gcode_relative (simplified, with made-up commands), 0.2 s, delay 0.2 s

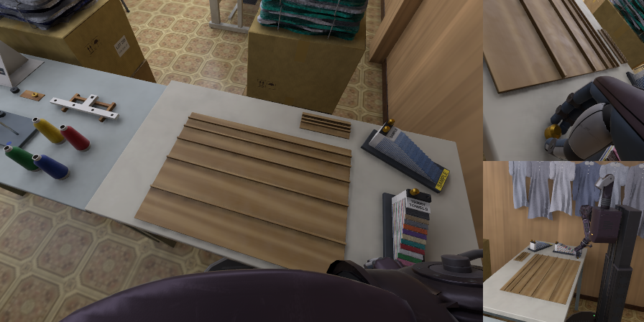R 124 -336 794, 0 0 -100, 99 17 0, 13, tips 12 20 104, 20 47 105, 6 43 106, -8 34 55, -18 33 50. Base. Head -3 60. Camera 115 -7 1427, 50 -2 -87, -5 -100 0

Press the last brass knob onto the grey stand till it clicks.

G91 G1 X0.6 Y0.0 Z5.7 A0.0 B0.0 C0.0 S0.0
M100 (thumb) 1.0 9.3 -0.9
M100 (index) -0.7 1.0 -0.6
M100 (middle) -0.9 -3.2 -1.8
M100 (little) -0.1 0.0 -1.0
